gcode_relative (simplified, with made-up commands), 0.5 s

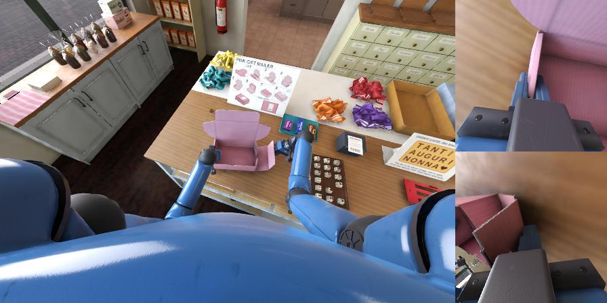R 527 -216 34, -1 54 -84, 0 -84 -54, 0. L 518 112 45, 59 0 -81, 0 -100 0, 14. Base. Camera 95 4 827, 48 3 -88, 7 -100 0

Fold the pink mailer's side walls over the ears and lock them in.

T1 G91 G1 X0.3 Y16.9 Z25.7 A0.1 B0.0 C0.2 S0.3
T2 G91 G1 X0.0 Y0.0 Z0.0 A0.0 B0.0 C0.0 S10.4
